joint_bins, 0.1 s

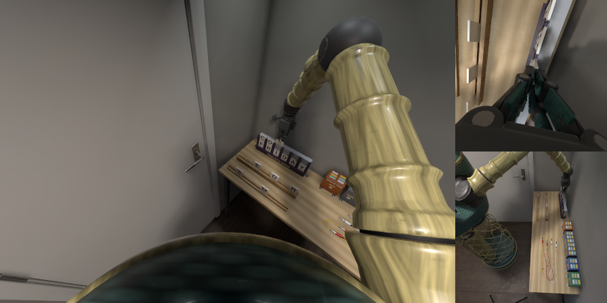R joints 113 3 -5 74 5 -39 122, 892 -298 979, 0 0 -100, 76 -65 0, 4. Torso joints 845. Base. Head 2 48. Camera 130 2 1691, 67 2 -74, 3 -100 0

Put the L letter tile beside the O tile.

128 128 128 128 128 128 128 0 128 128 128 128 128 128
